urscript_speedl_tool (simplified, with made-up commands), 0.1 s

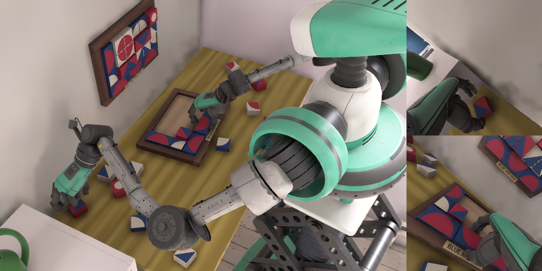R 13 1008 1035, 0 100 0, -93 0 38, 39, tips 15 19 124, 23 73 125, 7 73 125, -10 42 56, -22 41 51. L -347 986 713, 0 100 0, 75 0 66, 56, tips 15 -11 125, 24 -82 126, 6 -82 125, -10 -40 66, -21 -39 59. Base. Camera 1045, 1 72 70, 100 -1 0

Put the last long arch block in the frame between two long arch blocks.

right: speedl(in_tool([-0.002, 0.005, 0.005, 0.00, 0.00, 0.00]), a=5)
right: rq_move(191)
right: set_thumb([-0.003, -0.029, 0.007])
right: set_index([0.007, 0.015, 0.000])
right: set_middle([0.002, 0.017, 0.008])
right: set_ring([0.000, 0.000, 0.000])
right: set_little([-0.008, 0.018, -0.006])
left: speedl(in_tool([0.002, 0.000, 0.074, 0.00, 0.00, -0.09]), a=5)
left: rq_move(116)
left: set_thumb([-0.001, -0.038, 0.000])
left: set_index([0.000, 0.022, 0.000])
left: set_middle([0.000, 0.030, 0.000])
left: set_ring([0.000, 0.000, 0.000])
left: set_little([0.000, 0.000, 0.000])
set_base([0.000, 0.000, 0.00])
